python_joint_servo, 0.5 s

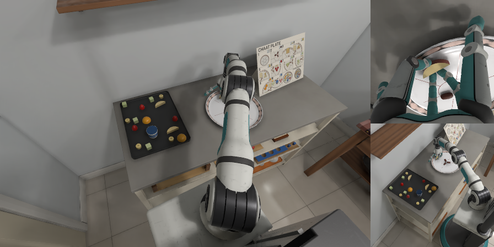R joints 36 72 41 0 66 147, 661 -428 861, 0 0 -100, -100 5 0, 20, tips 0 -16 146, 100 -32 140, 10 16 146, -10 16 146, -112 -36 129. Torso joints 700. Base. Camera 11 152 1640, 55 -26 -79, -43 -90 0
arm.servo_j([0.621, 1.261, 0.717, 0.004, 1.158, 2.566])
arm.gripper.move(0.020)
arm.move_thumb(0.000, -0.016, 0.146)
arm.move_index(0.100, -0.032, 0.140)
arm.move_middle(0.010, 0.016, 0.146)
arm.move_ring(-0.010, 0.016, 0.146)
arm.move_little(-0.112, -0.036, 0.129)
torso.move(0.700)
base.move(0.000, 0.000, 0.000)

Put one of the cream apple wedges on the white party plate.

arm.servo_j([0.621, 1.274, 0.696, 0.003, 1.174, 2.574])
arm.gripper.move(0.024)
arm.move_thumb(0.000, -0.019, 0.147)
arm.move_index(0.101, -0.032, 0.140)
arm.move_middle(0.011, 0.017, 0.146)
arm.move_ring(-0.011, 0.017, 0.146)
arm.move_little(-0.111, -0.036, 0.130)
